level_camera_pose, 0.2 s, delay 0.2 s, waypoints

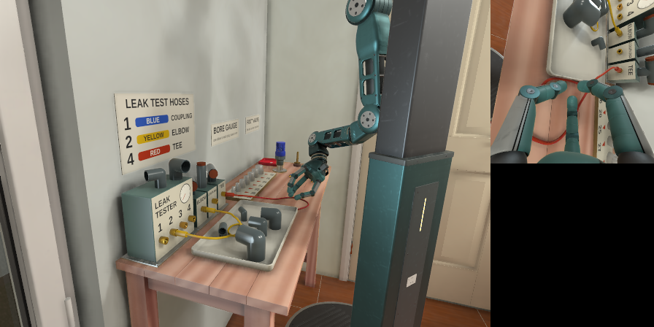R 180 352 979, -69 63 -36, -68 -39 62, 21, tips 0 -19 153, 16 9 152, -16 10 153. Base. Camera 1211, 0 24 97, 100 -1 0
R545588495431563464432461562021t500500500i500500500m500500500 B500500500

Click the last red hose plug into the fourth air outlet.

R554591495434564460428461557022
